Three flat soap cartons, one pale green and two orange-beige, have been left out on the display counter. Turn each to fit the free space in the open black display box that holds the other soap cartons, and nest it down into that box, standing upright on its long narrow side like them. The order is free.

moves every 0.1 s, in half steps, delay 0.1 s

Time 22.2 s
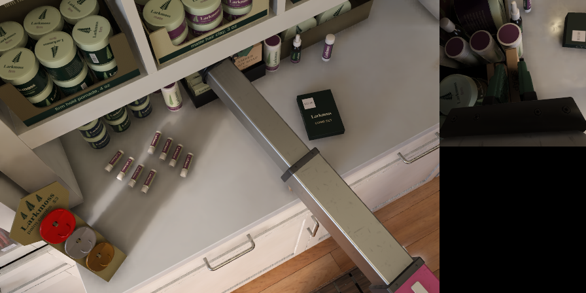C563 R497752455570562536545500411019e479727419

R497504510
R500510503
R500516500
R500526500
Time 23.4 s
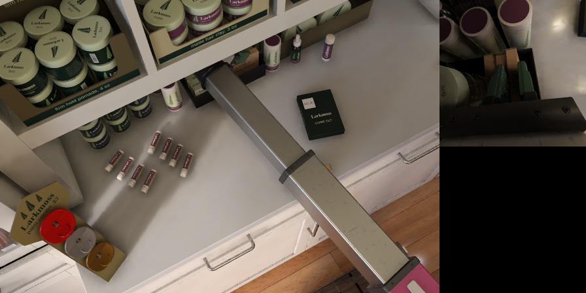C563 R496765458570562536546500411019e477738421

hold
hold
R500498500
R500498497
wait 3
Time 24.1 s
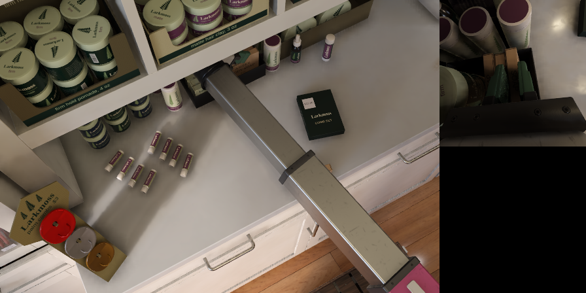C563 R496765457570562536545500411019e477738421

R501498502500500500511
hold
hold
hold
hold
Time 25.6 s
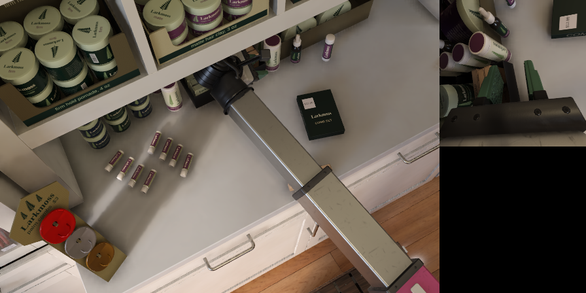C563 R507756437559564550534536413036e494730394

R523498452555526587504
R523498452543528591500
R522496450534530595503
R523496449521530598500
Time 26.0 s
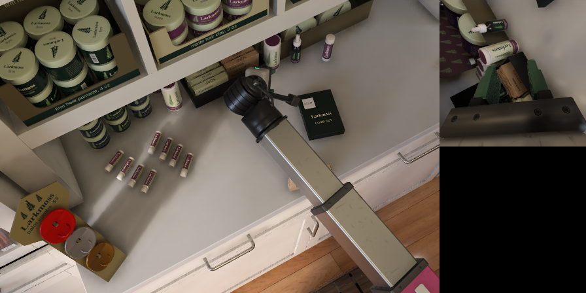C563 R512756426530567568484574434044e513729374

R523496449510530601504
R524496446497532601500
R523496444485534598504
R524498443474536594500
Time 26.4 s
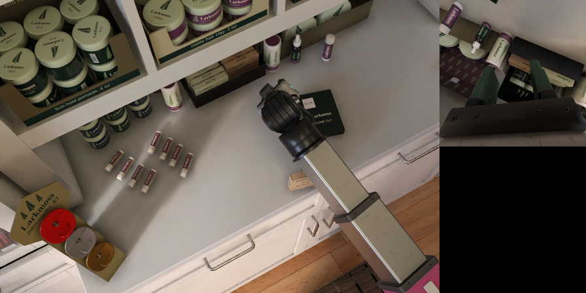C563 R517755415496570571425545452051e533728361

R526498442464538591503
R527496441452538585500
R526496439443538580504
R526498439433540570500
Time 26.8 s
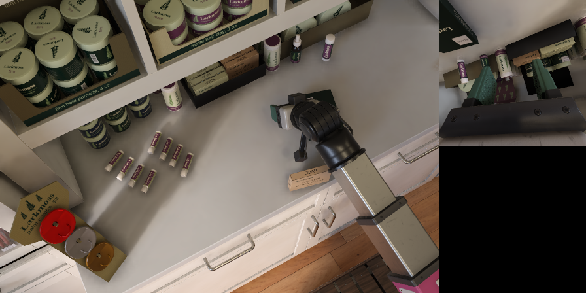C563 R522755402466574559406477474058e552727354

R526498436426542561504
R528496435420544550500
R530498434415546541504
R531498433411546529500
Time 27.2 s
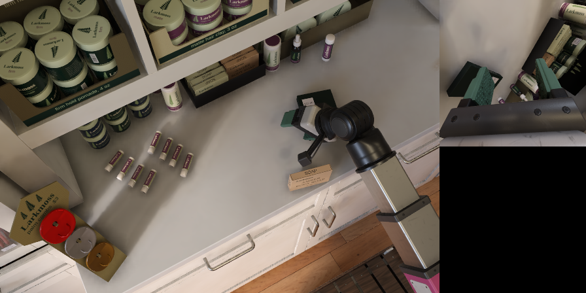C563 R528754389445577533426437525066e566725353

R532498434408548519504
R532498434409548507500
R528504435412546500500
R510524444423534509500
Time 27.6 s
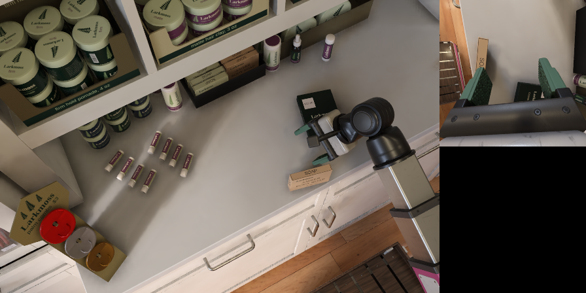C563 R534754375439579502454463581074e574724353

R488542456439522522500
R479544473462510527500
R479534489483504524500
R488518497494500515500
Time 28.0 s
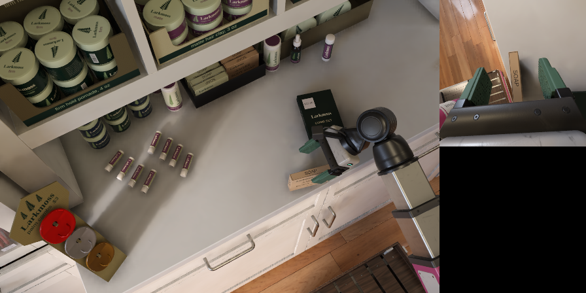C563 R534761365429567479472500596074e578736354

hold
R498498501501500502500
hold
hold
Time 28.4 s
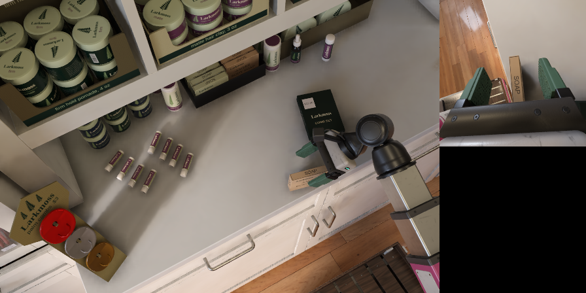C563 R532763365424562478472500596074e579740354

hold
hold
hold
R498500501
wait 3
R494508499500502500482
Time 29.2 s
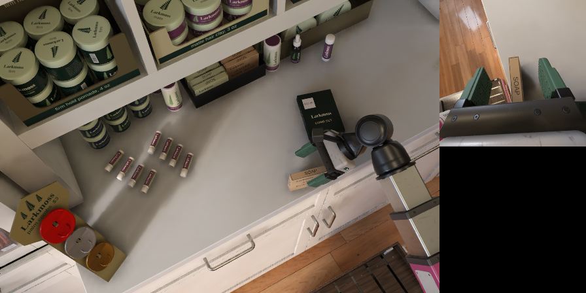C563 R532763365424562478472500596074e578740354

R488516497500504500470
R478522494
R475524494500502500500
R479518496
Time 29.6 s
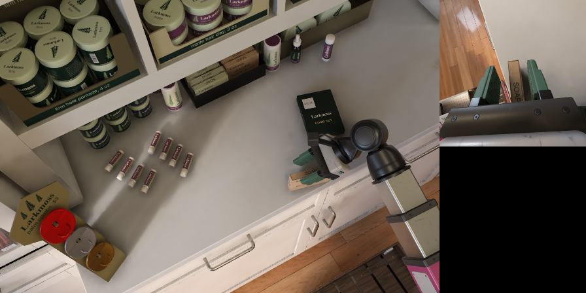C563 R529767364424562480474500597044e576743352

R488510497500502500471
hold
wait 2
R498498501500500500496
R498484504
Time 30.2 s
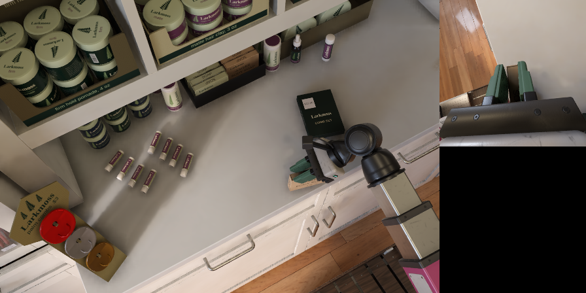C563 R526769363424562481475500597019e574745351

R493464511500498500500
R486438524499496498500
R475426542500494500500
R457438569500492500500
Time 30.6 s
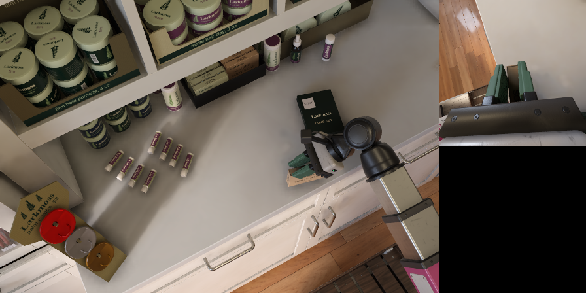C563 R525763366424562479474500597019e572739354

R443464590498492501500
R435482602498490501500
R434492604500490500500
R433496606500490500500
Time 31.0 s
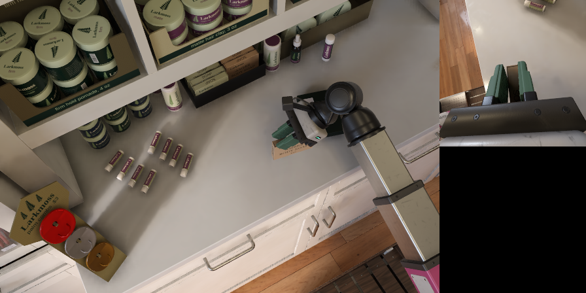C563 R514754383425561474468500595019e561731374

R434494604500490500500
R434494604500490500500
R434494604500490500500
R433494603500490500500
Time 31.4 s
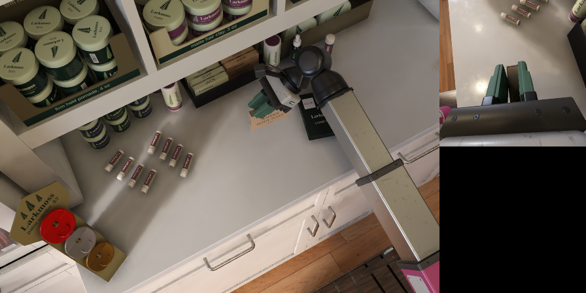C563 R500753405428562469461501592019e546729398

R437494598502490499500
R452496578502492499500
R468496553
R484496525
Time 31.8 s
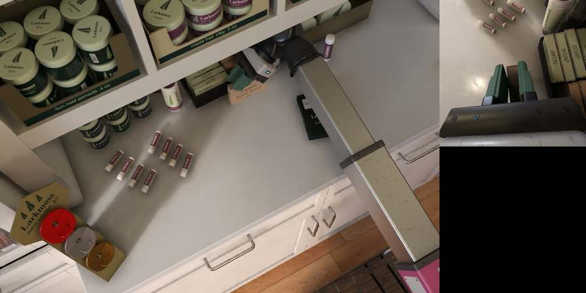C563 R487752424430562464454500589019e532728420

R496498508
hold
hold
hold
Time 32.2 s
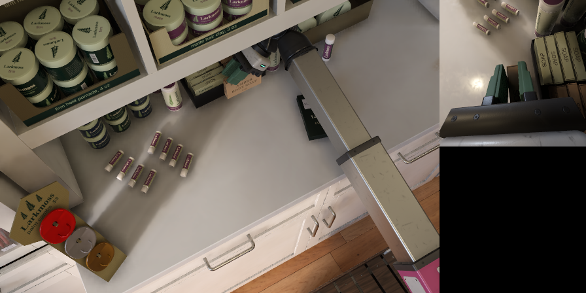C563 R485752428430562464454500589019e530728424

hold
R516498518498498501500
R531498537
R532500554501498502500
R518500562
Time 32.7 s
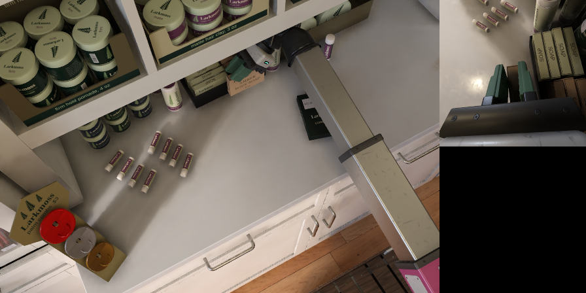C563 R489752431430561463453501588019e533728428

R500498561
R482498552
R480498536
R485500527
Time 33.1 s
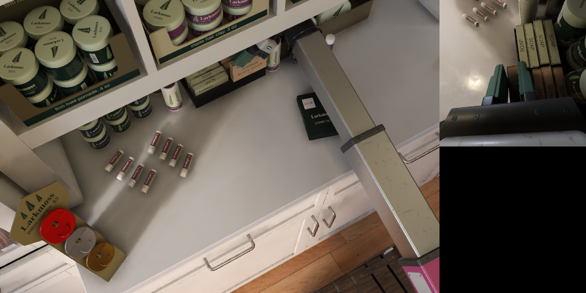C563 R489753443430561463453500588019e533728439

R494500515
R498504507
R500510500
R500518500
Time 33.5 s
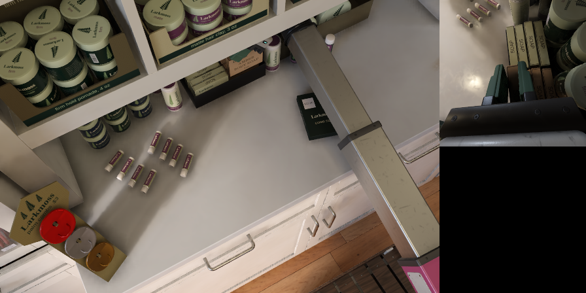C563 R487753447430561463453500588019e531728443

R500526500
R500534500
R502534499
R502528499
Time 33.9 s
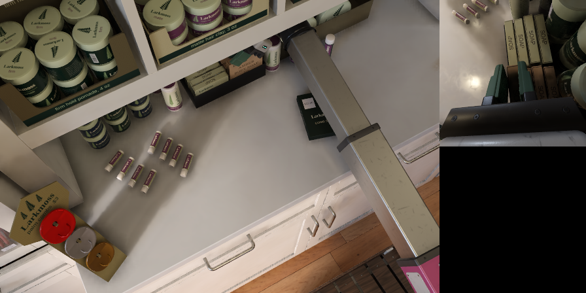C563 R487759447430561463453500588019e531733443

R502520499
R502516499
hold
R500502500
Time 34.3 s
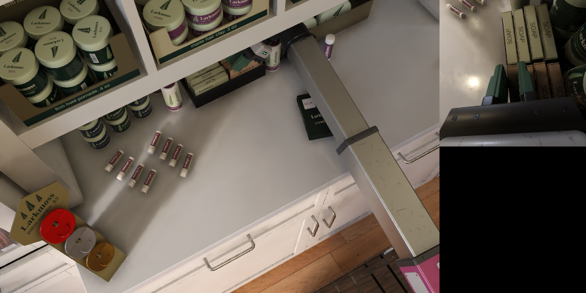C563 R487764446430561463453500588019e532738442

hold
hold
R500498500500500500511
hold
hold
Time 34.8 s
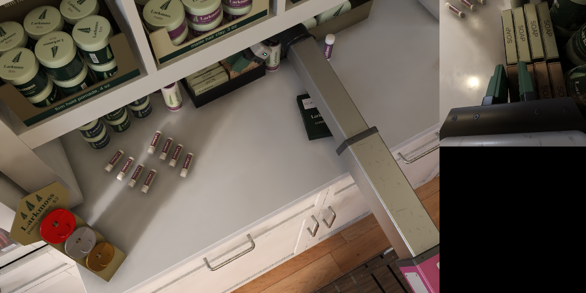C563 R487765446430561463453500588019e532739442

hold
R500496500
R500486500
R504476495498500501514
R518466468
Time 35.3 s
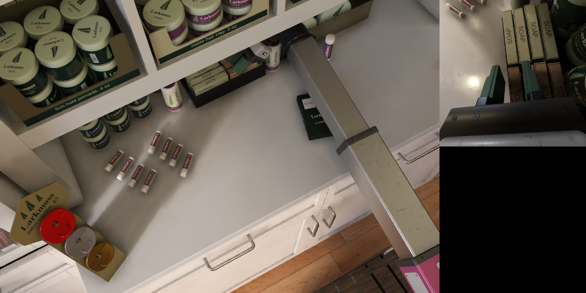C563 R487764446430561463453500588030e532738442

R535462435500500500516
R550466408500500497500
R555476399502500496515
R557484395504500495500
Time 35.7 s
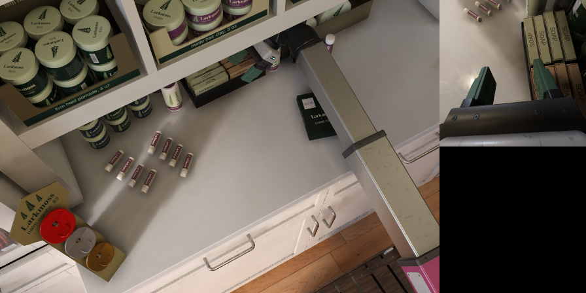C563 R493757435430562463453500588060e538732431

R558484392504500492514
R557486395504500492500
R555488401504500492505
R541490422504500492500
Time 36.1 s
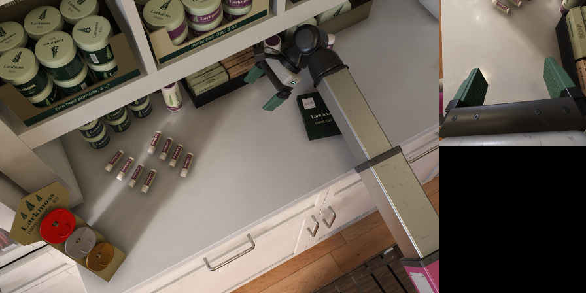C563 R505754412434566465453500588089e548728408

R528494448
R514496476500498497500
hold
hold
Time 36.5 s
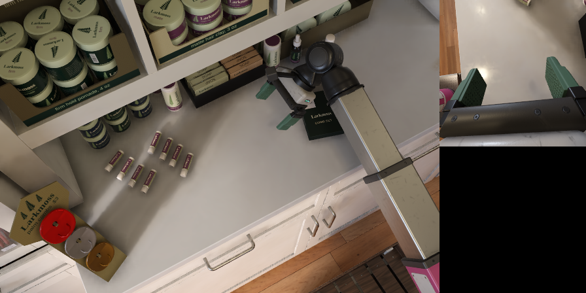C563 R512753400436569466453500588094e554726395

R498498501
hold
R500498500
hold
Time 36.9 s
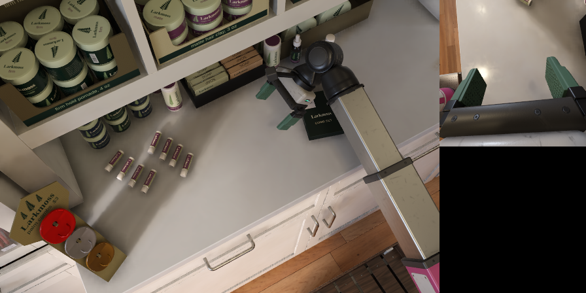C563 R512753400437569466453500588094e553726395

hold
hold
hold
hold
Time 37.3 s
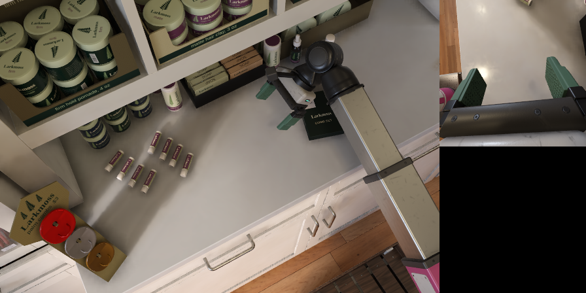C563 R512753400437569466453500588094e553726395

hold
hold
hold
hold
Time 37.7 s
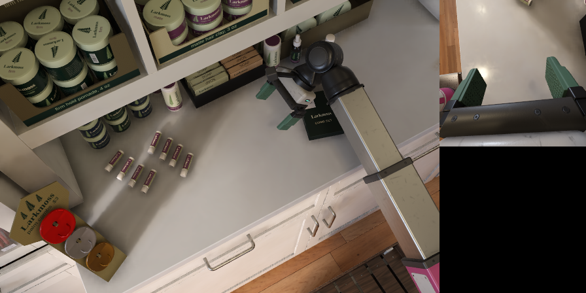C563 R512753400436569466453500588094e553726395

done
